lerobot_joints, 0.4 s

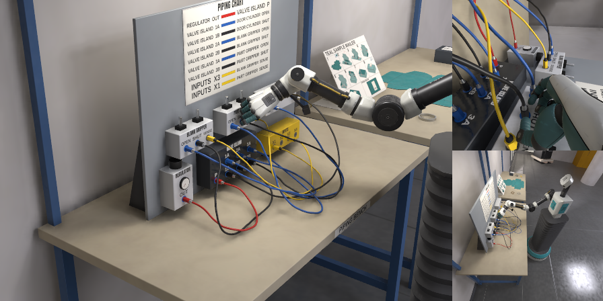R joints 51 -3 63 26 -63 -97, 746 -140 221, 74 -18 -64, 20 98 -5, 13, tips 17 27 107, 17 66 108, 6 43 74, -10 41 62, -22 39 58. Torso joints 415. Base. Camera 149 1696 963, 31 -86 -40, -94 -34 -1
{"j1.pos": 50.5, "j2.pos": -3.4, "j3.pos": 63.2, "j4.pos": 25.9, "j5.pos": -63.2, "j6.pos": -96.9, "grip.pos": 13, "thumb_x.pos": 16.6, "thumb_y.pos": 27.3, "thumb_z.pos": 106.6, "index_x.pos": 17.4, "index_y.pos": 66.4, "index_z.pos": 107.9, "middle_x.pos": 6.2, "middle_y.pos": 43.4, "middle_z.pos": 73.7, "ring_x.pos": -10.1, "ring_y.pos": 40.7, "ring_z.pos": 62.3, "little_x.pos": -21.7, "little_y.pos": 39.1, "little_z.pos": 58.4, "t1.pos": 414.9, "forward.pos": 0.0, "left.pos": 0.0, "turn_left.pos": 0.0}

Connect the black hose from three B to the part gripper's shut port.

{"j1.pos": 46.0, "j2.pos": -5.7, "j3.pos": 79.2, "j4.pos": 21.6, "j5.pos": -73.5, "j6.pos": -91.6, "grip.pos": 13, "thumb_x.pos": 17.6, "thumb_y.pos": 27.3, "thumb_z.pos": 106.6, "index_x.pos": 16.9, "index_y.pos": 66.1, "index_z.pos": 107.8, "middle_x.pos": 6.2, "middle_y.pos": 43.4, "middle_z.pos": 74.3, "ring_x.pos": -10.1, "ring_y.pos": 40.7, "ring_z.pos": 65.4, "little_x.pos": -21.4, "little_y.pos": 39.6, "little_z.pos": 58.9, "t1.pos": 414.9, "forward.pos": 0.0, "left.pos": 0.0, "turn_left.pos": 0.0}
